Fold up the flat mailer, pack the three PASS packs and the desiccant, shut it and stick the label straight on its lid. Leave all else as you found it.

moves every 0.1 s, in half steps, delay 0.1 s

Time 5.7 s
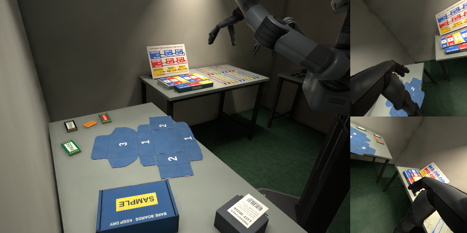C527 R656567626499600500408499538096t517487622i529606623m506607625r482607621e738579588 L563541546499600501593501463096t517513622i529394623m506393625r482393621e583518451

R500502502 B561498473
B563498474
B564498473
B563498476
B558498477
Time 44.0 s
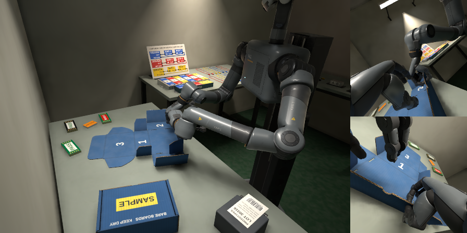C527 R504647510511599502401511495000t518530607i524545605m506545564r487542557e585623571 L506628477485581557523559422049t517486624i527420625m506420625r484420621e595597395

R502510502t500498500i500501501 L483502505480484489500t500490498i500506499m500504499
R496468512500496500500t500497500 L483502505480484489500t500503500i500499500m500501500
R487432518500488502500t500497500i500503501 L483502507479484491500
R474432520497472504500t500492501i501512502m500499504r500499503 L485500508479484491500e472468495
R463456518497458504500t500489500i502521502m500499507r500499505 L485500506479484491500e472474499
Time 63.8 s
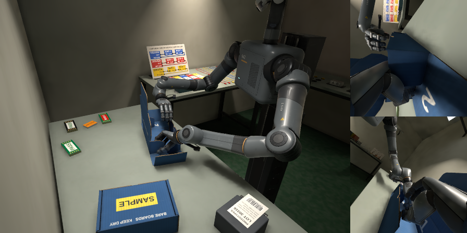C527 R495635507513580441516440422033t517524623i526572624m506575624r485572621e562611588 L487655462432573489525510404000t516466622i523453623m506453625r487451621e592598393

R461478575520498503500t500506499i500496500m500496500 L503498494
R461500589524498504500t499494502i500502501m500499501
R461506591523498506500t499492502
R461506591525498506500 Lt504472487i499514492m500510493r500504498
R461508589526500504500 L500504502t504473488i499513493m500509494
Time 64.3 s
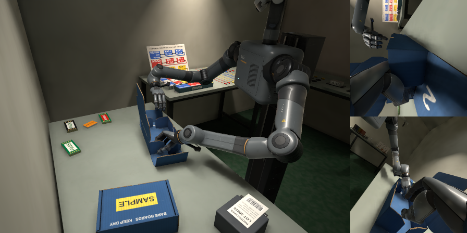C527 R485629526510589456519455413031t517524624i526571625m506572625r485572621e555602596 L487654461431572488526509404000t516466622i523453623m506453625r487451621e594599393

R463508587526500504500 L500508502t505469485i499515491m500511493
R464512583523498506500 L502510500t505466483i499518490m500512493r500505498
R475524555521498506500
R486534524518500503500
R495524505510500502500
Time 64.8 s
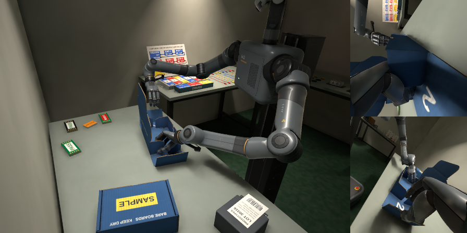C527 R475632549506597477522476405034t517522624i526572625m506572625r485572621e550594599 L487655461431571489526509404000t517466622i524452623m506453624r487452620e594599393

R498508500
hold
hold
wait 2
R502500500
R504498501
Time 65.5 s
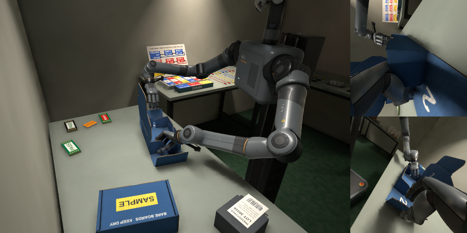C527 R474635550505598481522480404034t517522624i526572625m506572625r485572621e549594598 L487655461431572489526509404000t517466622i524452623m506453624r487452621e594599393

hold
hold
R495512491500498500500t500503500i500498500m500498500r500499500
R490524484500496500500t500507500i499495500m500494500r500495500
R489528482500494500500i499494500
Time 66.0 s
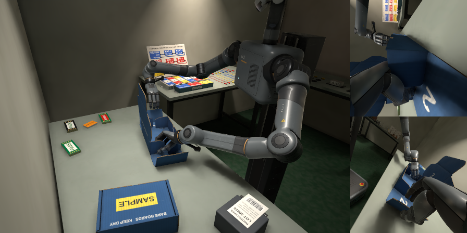C527 R475636549505598481522480405033t517522624i526571625m506572625r485572621e549595598 L487655461431572489526509404000t517466622i524452623m506453624r487452621e594599393

R488528484500494500500t500506500i499494500m500494500r500495500
R488528484500494502500t500505500i499494500m500494500r500495500
R490528484500494502500t500505500i499494500m500494500r500495500
R493516491t500505500i499494500m500494500r500495500
Rt500505500i499494500m500494500r500495500
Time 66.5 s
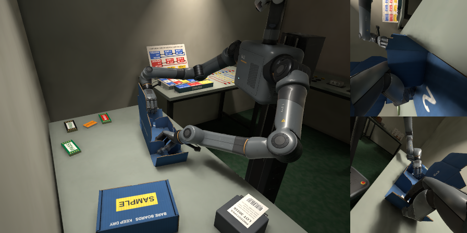C527 R472643545506598481528480406014t517531624i525562625m506562625r486564621e545596592 L487655461431572489526509404000t517466622i524452623m506453624r487452621e594599393

R500500500t500505500i499494500m500494500r500495500
Rt500506500i499493500m500494500r500495500
Rt500506499m500495499r500495500
Rt501508497i500494497m500497498r501492500
Rt503523490i499487493m500493496r501492500
